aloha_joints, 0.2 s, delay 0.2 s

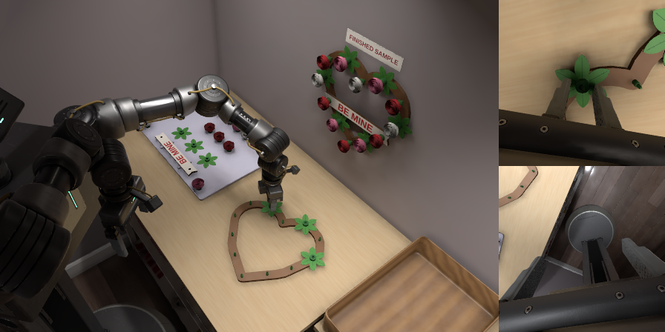R joints 135 0 -87 116 -69 41 -145, 317 21 418, 0 0 -100, 0 -100 0, 110. L joints 85 46 -114 72 -63 5 142, 554 457 32, 0 0 -100, 41 -91 0, 32. Torso joints 774. Base. Camera 700 -454 1190, -16 67 -72, 98 22 -2
[1.478, 0.804, -1.983, 1.259, -1.098, 0.081, 2.482, 0.29, 2.355, 0.003, -1.510, 2.028, -1.204, 0.711, -2.523, 1.00, 0.774, 0.000, 0.000, 0.000]

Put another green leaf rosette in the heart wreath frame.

[1.590, 0.972, -2.017, 1.428, -1.207, 0.143, 2.412, 0.29, 2.354, 0.001, -1.511, 2.027, -1.204, 0.711, -2.524, 1.00, 0.775, 0.000, 0.000, 0.000]
